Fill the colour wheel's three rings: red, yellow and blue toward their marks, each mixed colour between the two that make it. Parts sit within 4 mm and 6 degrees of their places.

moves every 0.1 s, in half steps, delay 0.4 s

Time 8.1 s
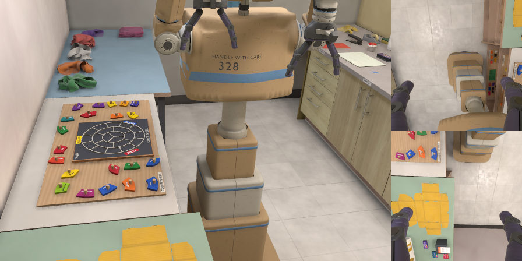C530 R513581513501600494598500518126t500426646i500574647e490529567 L590599514500600500402500482126t500575646i500426647e607535578

R484524501t500512500i500488500
R472540501t500512500i500489500e423500478
R464552500t500510499i500490499e413506478
R456566502500500500500t500507500i500489500e406516471
R450574502502500500500t500505500i500489500e408526462
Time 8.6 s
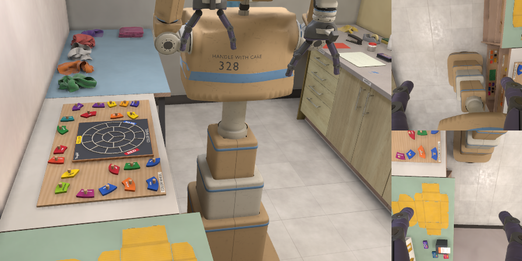C530 R512583513501600494598500518120t500431646i500568647e484529565 L590599514499600500402499482126t500575646i500426647e607535578

R446580505t500505500i500488500e410532464
R444580505t500506500i500489500e419536472
R444580509t500507500i500489500
R443580513t500508500i500488500
R445576515502500500500t500508500i500488500
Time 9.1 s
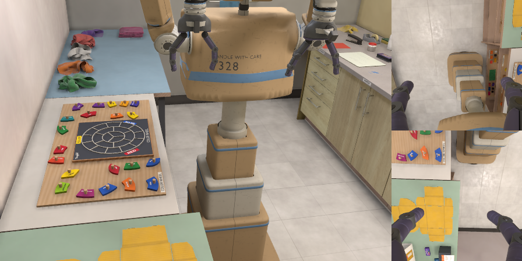C530 R500601513501600495598500518090t500444646i500551647e460534558 L590599514499600500402499482126t500575646i500426647e608535578

R445576517t500508500i500488500e437554475
R445576517t500508500i500488500
R445576519500500502500t500508500i500488500
R445576521t500511500i500494500
R447576525502500502500t500512500i500495500
